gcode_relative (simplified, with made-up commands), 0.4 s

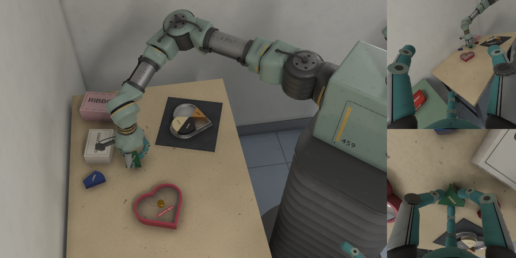R 325 -595 30, 0 0 -100, -83 -56 0, 31, tips 0 -24 145, 21 11 145, -20 11 145. L 443 68 285, 6 -100 -7, -99 -7 12, 142, tips 0 82 147, 71 -41 147, -71 -41 147. Base. Camera 842 38 1139, -50 -38 -77, -59 81 -1

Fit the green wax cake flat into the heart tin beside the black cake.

T1 G91 G1 X-62.3 Y19.8 Z32.4 A0.0 B0.1 C-18.5 S16.3
T2 G91 G1 X0.3 Y0.0 Z-0.1
